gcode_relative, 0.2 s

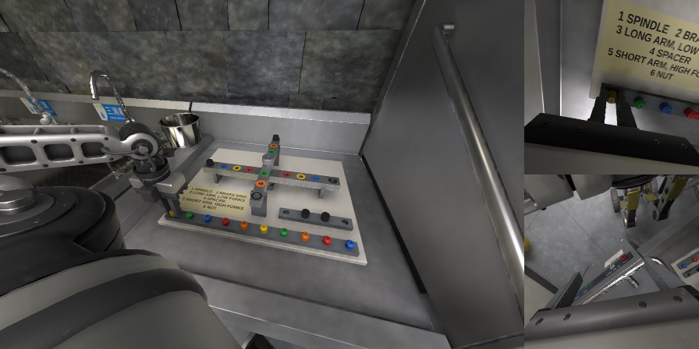R 210 -280 297, 0 0 -100, 0 100 0, 110. L 190 446 43, 1 0 -100, 47 -88 0, 17. Base. Head 40 38. Camera 106 56 414, 60 51 -62, 64 -77 0

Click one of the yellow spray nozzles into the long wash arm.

T2 G91 G1 X0.0 Y0.0 Z6.0 A0.0 B0.0 C0.0 S0.0
